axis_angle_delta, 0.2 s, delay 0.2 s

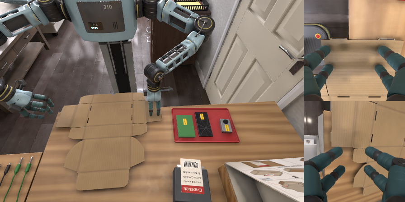R 493 -248 932, -7 43 -90, -14 89 44, 35, tips 19 -26 131, 19 25 131, -19 25 130, -19 -24 130. L 425 220 817, 8 0 -100, 100 0 8, 76, tips 19 46 131, 19 -47 131, -19 -47 131, -19 46 131. Base. Camera 893 173 1478, -61 5 -79, 8 100 0

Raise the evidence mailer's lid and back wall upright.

right position: 1.2 0.3 3.1; rotation: 0.33 0.56 -0.76 53.1; gripper: 4.3; thumb: 0.0 -0.3 0.1; index: 0.0 0.4 0.1; middle: 0.0 0.5 0.0; ring: 0.0 -0.6 0.0
left position: -0.5 0.0 -0.5; rotation: -0.01 -1.00 0.00 18.2; gripper: 7.6; thumb: 0.0 0.0 0.0; index: 0.0 0.0 0.0; middle: 0.0 0.0 0.1; ring: 0.0 0.1 0.1
base: 0.0 0.0 0.0
